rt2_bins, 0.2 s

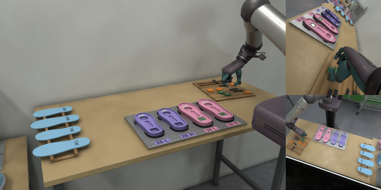R 580 -133 64, 0 0 -100, 8 100 0, 21, tips 17 21 106, 17 72 108, 6 43 74, -10 40 66, -21 39 60. Base. Camera -391 740 555, 85 -35 -40, -38 -92 -1

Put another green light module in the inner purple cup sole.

0 129 128 128 128 128 128 198 128 128 128 128 128 128 128 128 128 128 128 128 128 128 128 162 128 128
